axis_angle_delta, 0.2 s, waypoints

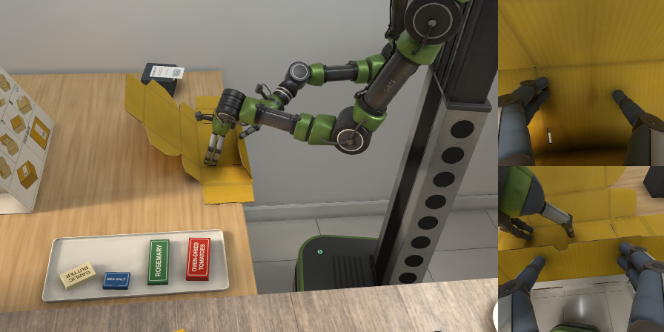R 497 -67 61, 80 12 -59, 15 -99 -1, 109, tips 0 -63 146, 12 63 147, -12 63 147. L 584 27 20, 26 1 -97, 1 -100 -1, 95, tips 0 57 146, 12 -55 147, -12 -55 147. Base. Camera 463 1388 1096, 0 -77 -64, -100 -4 5

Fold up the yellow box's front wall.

right position: -3.5 -1.4 0.4; rotation: 0.06 -1.00 -0.07 2.7; gripper: 10.8; thumb: 0.0 0.1 0.0; index: 0.0 0.0 0.0; middle: 0.0 0.0 -0.1
left position: -0.3 0.1 -1.0; rotation: 0.94 0.24 -0.24 1.8; gripper: 9.5; thumb: 0.0 0.0 0.0; index: 0.0 0.0 0.0; middle: 0.0 0.0 0.0
base: 0.0 0.0 0.0
